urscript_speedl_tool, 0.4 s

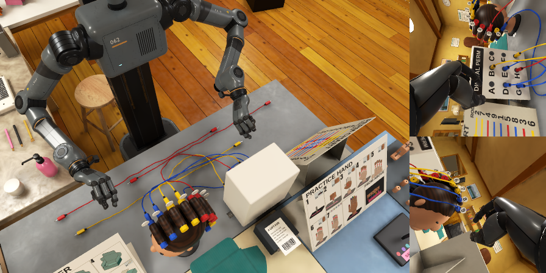R -318 914 332, 35 52 -78, 72 -68 -14, 12, tips 16 26 123, 25 66 125, 6 44 74, -13 41 65. L 165 958 631, 60 68 -41, 33 26 91, 12, tips 17 -27 124, 25 -66 125, 6 -44 74, -13 -41 66. Camera 1196, -1 84 54, 100 1 0

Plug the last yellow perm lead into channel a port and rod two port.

speedl(in_tool([-0.023, -0.223, 0.021, 0.66, -0.60, 0.19]), a=5) # right
rq_move(222) # right
set_thumb([0.000, 0.000, 0.000]) # right
set_index([0.000, 0.000, 0.000]) # right
set_middle([0.000, 0.000, 0.000]) # right
set_ring([0.000, -0.002, 0.003]) # right
speedl(in_tool([0.002, 0.049, -0.065, -0.58, -0.20, -0.67]), a=5) # left
rq_move(223) # left
set_thumb([0.000, 0.000, 0.000]) # left
set_index([0.000, 0.000, 0.000]) # left
set_middle([0.000, -0.001, 0.003]) # left
set_ring([0.000, 0.002, 0.003]) # left
